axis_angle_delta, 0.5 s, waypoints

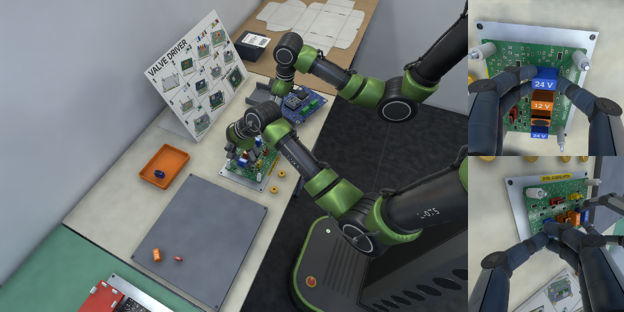R 499 -107 71, 0 64 -77, 0 77 64, 0, tips 0 -5 142, 12 5 147, -12 5 147. L 528 56 28, -4 1 -100, 100 -1 -4, 21, tips 0 18 144, 12 -19 146, -12 -20 147. Base. Camera 283 507 766, 30 -50 -81, -88 -46 -5

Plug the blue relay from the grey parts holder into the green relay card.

right position: 0.0 0.0 0.0; thumb: 0.0 0.1 0.0; index: 0.0 -0.1 -0.1; middle: 0.0 -0.1 -0.1
left position: 0.0 0.0 -0.3; rotation: -0.20 -0.98 0.06 0.1; gripper: 0.6; thumb: 0.0 -2.0 -0.9; index: 0.0 1.7 -0.6; middle: 0.0 1.9 -0.7
base: 0.0 0.0 0.0
